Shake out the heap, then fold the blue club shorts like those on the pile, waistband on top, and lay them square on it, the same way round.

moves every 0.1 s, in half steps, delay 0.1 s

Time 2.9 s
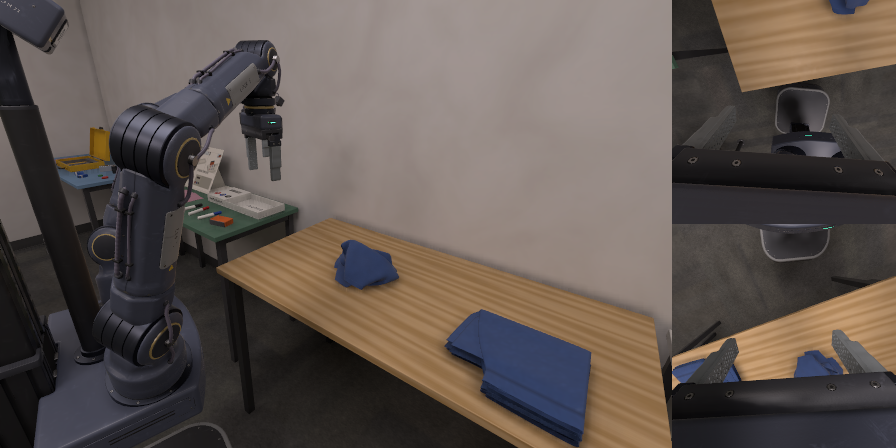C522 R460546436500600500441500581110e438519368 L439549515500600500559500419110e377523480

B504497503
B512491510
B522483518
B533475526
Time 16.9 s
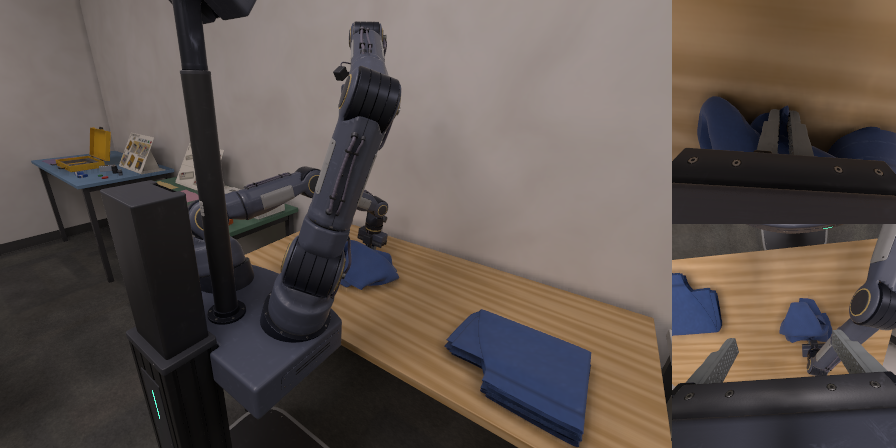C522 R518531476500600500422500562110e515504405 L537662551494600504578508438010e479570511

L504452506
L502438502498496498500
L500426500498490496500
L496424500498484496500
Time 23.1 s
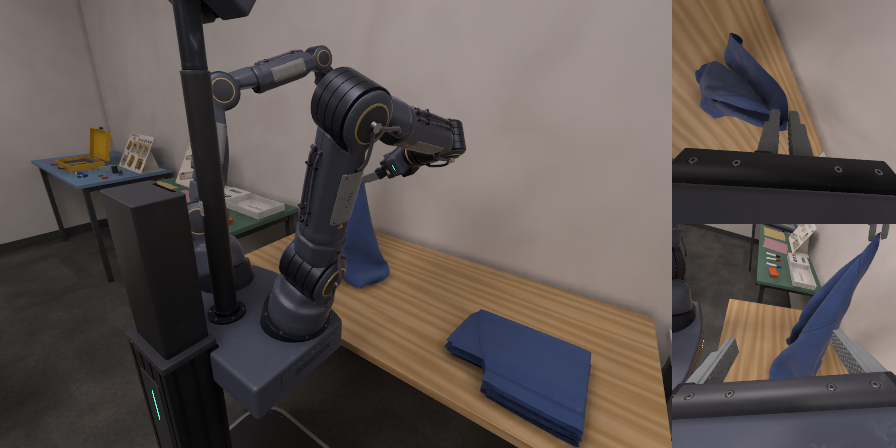C522 R527550470445540573566468568110e505506374 L512526542548582531579444527010e422504485

R508510494505526524500 L480432499503488482500
R510510494505526524500 L480434499501488482500
R510512494505526526500 L480432499501486482500
R510512494505526526500 L480432499503488482500
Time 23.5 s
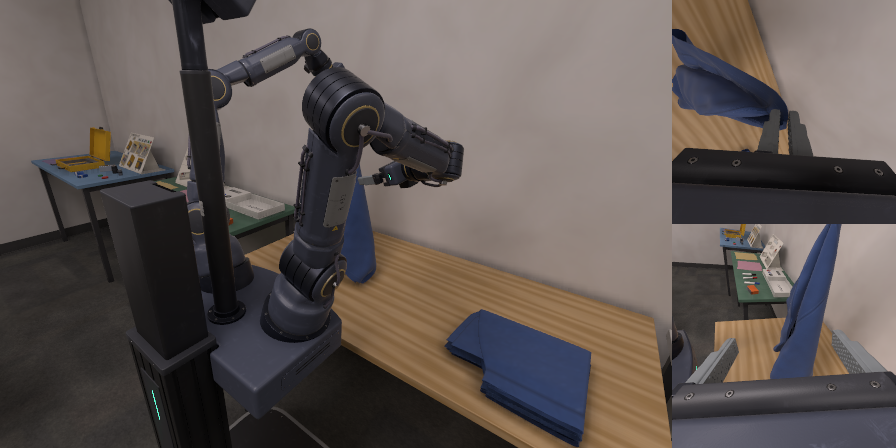C522 R529553469453528584582479553110e502507372 L509512543555575536568434533009e418503484

R512512495505528524500 L480430499503488482500
R510512492505526524500 L480430499503488482500
R508510492505522522500 L482440499503490486500
R508508494503520518500 L486450499503490488500
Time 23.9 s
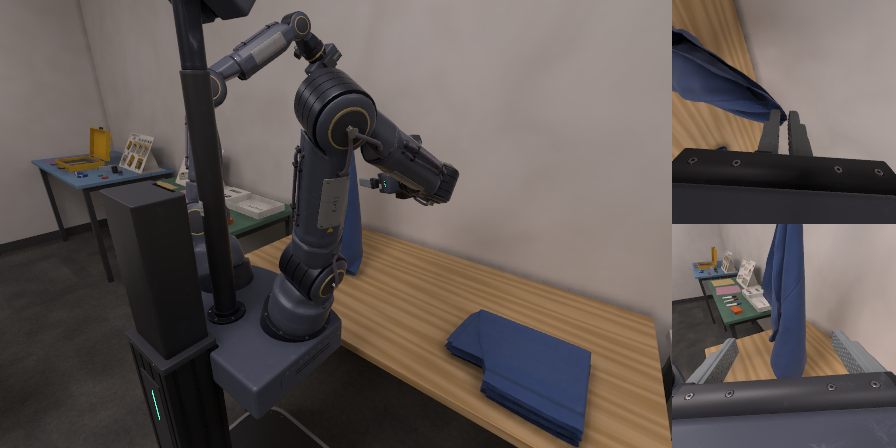C522 R532555468465517592593494536110e499507370 L505499543560568542557427537009e416503482

R506506496501516512500 L488462501500492490500
R504506496502510508500 L490472500500496492500
L492484500500498496500
L496494498
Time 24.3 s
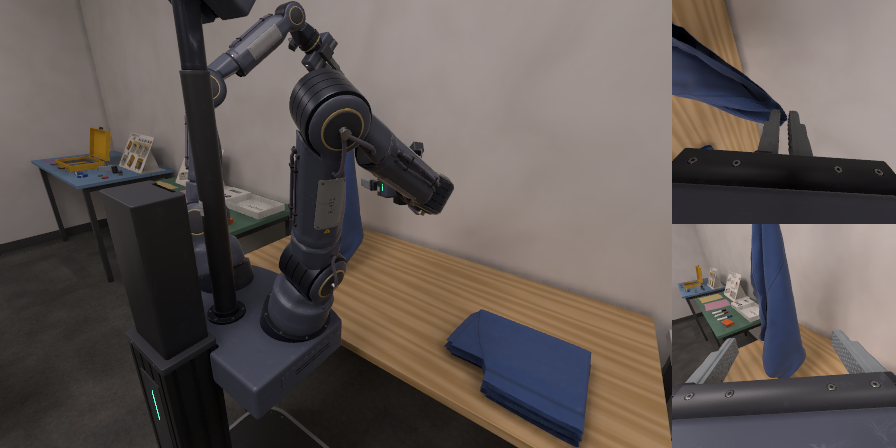C522 R533557468472514595596500528110e498507369 L504493543562565545551424539009e416502482

R496498500500500500500
hold
hold
R498498498
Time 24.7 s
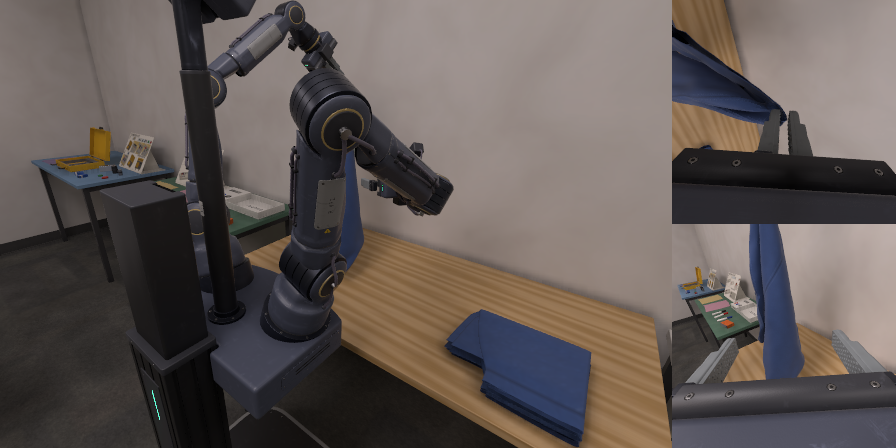C522 R533557468472514595596500528110e498507369 L504493543562565545551424539009e416502482

hold
hold
hold
hold
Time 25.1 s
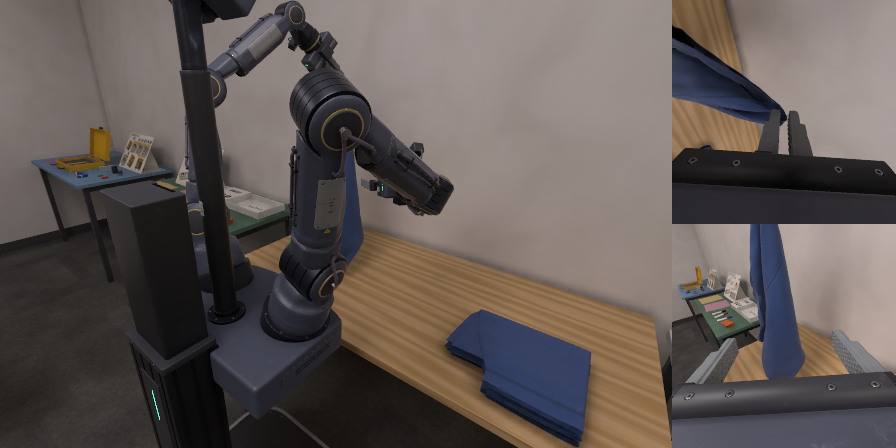C522 R533557468472514595596500528110e498507369 L504493543562565545551424539009e416502482

hold
hold
hold
hold
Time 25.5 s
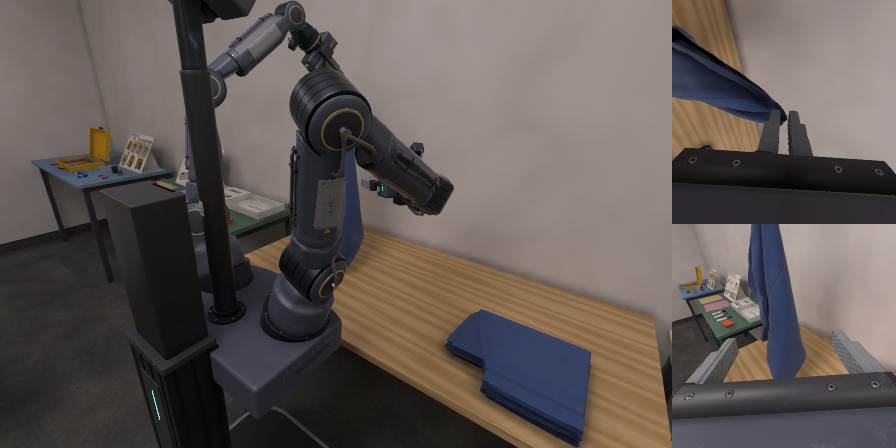C522 R533557468472514595596500528110e498507369 L504493543562565545551424539009e416502482

hold
hold
hold
hold
